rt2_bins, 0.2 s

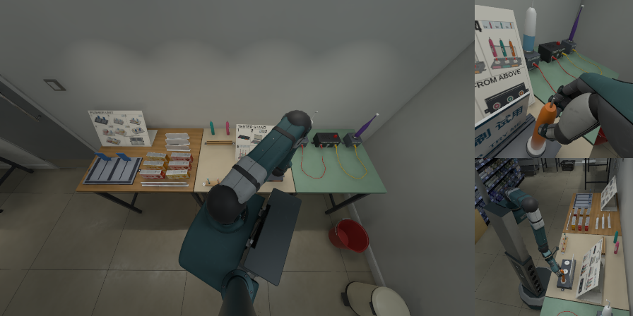R -58 -501 171, 29 -31 -90, -72 -69 1, 21, tips 15 26 125, 24 63 126, 6 62 125. Base. Head -64 57. Camera -29 110 1098, 24 -48 -84, -90 -44 0

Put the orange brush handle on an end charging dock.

0 128 129 128 112 113 109 237 128 128 128 128 128 128 128 128 128 128 128 128 128 128
